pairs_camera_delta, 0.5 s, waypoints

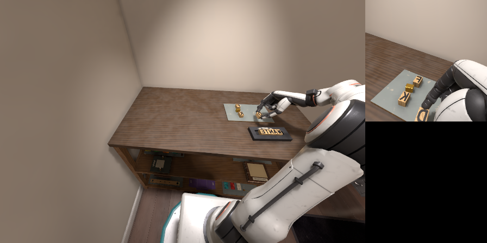R 448 -47 690, -48 62 63, -9 -74 66, 14, tips 21 42 176, 21 92 178, 9 62 95, -14 57 85, -30 58 76. Base. Camera 546, 0 -69 -72

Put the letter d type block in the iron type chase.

position x=-40 y=+69 z=-57 rotation rx=+6.1 ry=+3.3 rz=+4.4 grip=-14 thumb thumb_x=+1 thumb_y=+12 thumb_z=-3 index index_x=+1 index_y=-12 index_z=-3 middle middle_x=+0 middle_y=+2 middle_z=-5 ring ring_x=-1 ring_y=+3 ring_z=-5 little little_x=+0 little_y=+1 little_z=-3 | base forward=+0 left=+0 turn_left=+0.0
